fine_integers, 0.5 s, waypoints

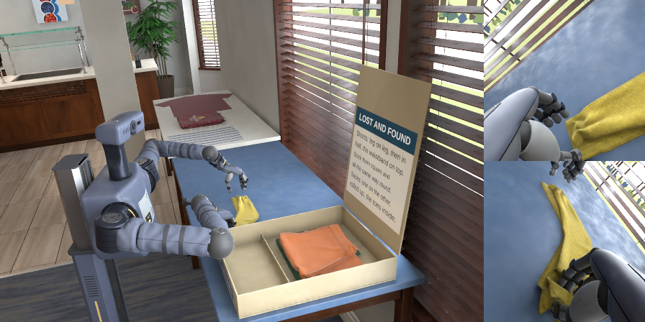R 368 148 17, 4 5 -100, 61 79 6, 20, tips 15 28 124, 21 63 125, 4 62 125, -12 62 122, -28 63 109. L 430 446 64, 0 0 -100, -96 -29 0, 48, tips 16 -15 124, 21 -78 125, 4 -78 125, -12 -79 122, -28 -81 109. Base. Camera 525 -1356 938, -3 93 -38, 100 0 -9
36818,14760,1670,9997,29555,870,1965,1473,2804,12416,2097,6296,12539,420,6241,12535,-1224,6192,12168,-2803,6324,10904,43005,44640,6364,-25223,18700,-21,4791,1550,-1535,12418,2086,-7832,12527,376,-7820,12507,-1242,-7877,12176,-2800,-8106,10938,0,0,0

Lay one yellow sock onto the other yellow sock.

37122,15063,1479,10013,29595,616,438,1487,3523,12424,2092,5368,12551,419,5319,12534,-1226,5238,12177,-2740,5360,10909,43046,44634,6342,-25224,18701,-16,4740,1544,-1548,12418,2083,-7852,12529,371,-7871,12500,-1234,-7860,12189,-2762,-8028,10952,-2,0,-5
